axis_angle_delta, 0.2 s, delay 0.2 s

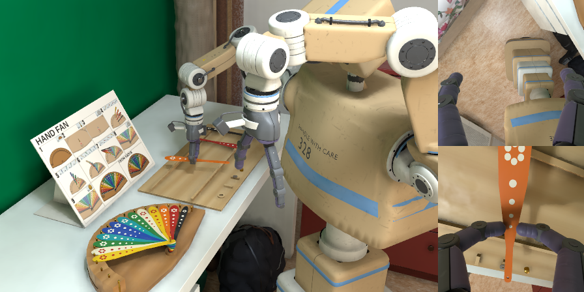R 171 -589 785, 0 0 -100, -56 -83 0, 12, tips 0 -15 130, 0 14 130. L 373 167 1168, 0 0 -100, 0 -100 0, 126, tips 0 75 146, 0 -74 147. Base. Camera 814 900 1678, -39 -80 -46, -90 44 0

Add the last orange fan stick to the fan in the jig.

right position: 8.2 8.6 1.1; rotation: 0.03 -0.02 1.00 9.3; gripper: 0.0; thumb: 0.0 0.3 -0.1; index: 0.0 -0.3 -0.2
left position: 0.0 0.0 0.0
base: 0.0 0.0 0.0
